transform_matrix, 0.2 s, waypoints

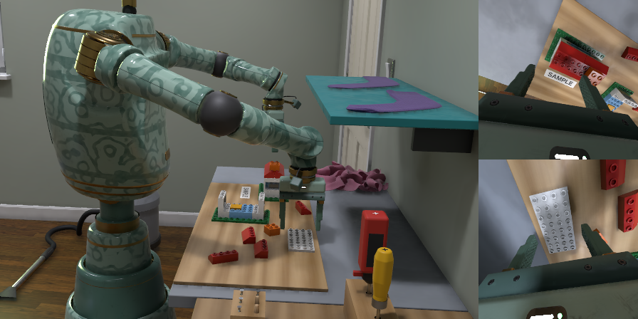R 518 -157 55, 1 0 -100, -100 0 -1, 78. L 440 271 159, 0 1 -100, 24 -97 -1, 78. Base. Camera 433 -1426 551, -6 97 -25, 100 6 2
right matrix: 0.000 -1.000 0.006 0.518 -1.000 0.000 0.001 -0.157 -0.001 -0.006 -1.000 0.055; gripper: 0.078
left matrix: 0.972 0.237 0.003 0.440 0.237 -0.971 0.014 0.271 0.006 -0.012 -1.000 0.159; gripper: 0.078
base: 0.000 0.000 0.000

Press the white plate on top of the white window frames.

right matrix: -0.010 -1.000 0.013 0.519 -1.000 0.010 0.000 -0.159 0.000 -0.013 -1.000 0.054
left matrix: 0.972 0.237 0.003 0.439 0.237 -0.971 0.014 0.271 0.006 -0.012 -1.000 0.159
